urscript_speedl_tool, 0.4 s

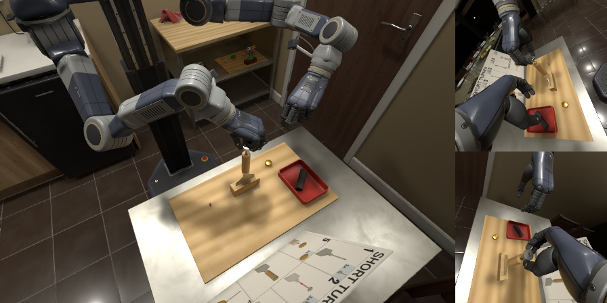R 36 470 395, 0 100 0, 100 0 0, 20, tips 15 30 125, 24 65 125, 6 65 126, -10 43 57, -22 42 51. L 179 463 488, -1 100 0, 64 0 76, 44, tips 15 -17 124, 24 -76 125, 7 -76 125, -10 -40 66, -21 -39 59. Base. Camera 1521, -3 78 62, 100 4 0

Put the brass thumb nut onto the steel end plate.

speedl(in_tool([0.000, -0.004, 0.020, 0.00, 0.00, 0.00]), a=5) # right
rq_move(242) # right
set_thumb([0.000, 0.000, 0.000]) # right
set_index([0.000, 0.000, 0.000]) # right
set_middle([0.000, 0.000, 0.000]) # right
set_ring([0.000, 0.000, 0.000]) # right
set_little([0.000, 0.000, 0.000]) # right
speedl(in_tool([0.000, 0.000, 0.000, 0.00, 0.00, 0.00]), a=5) # left
rq_move(139) # left
set_thumb([0.000, 0.000, 0.000]) # left
set_index([0.000, 0.000, 0.000]) # left
set_middle([0.000, 0.000, 0.000]) # left
set_ring([0.000, 0.000, 0.000]) # left
set_little([0.000, 0.000, 0.000]) # left
set_base([0.000, 0.000, 0.000])
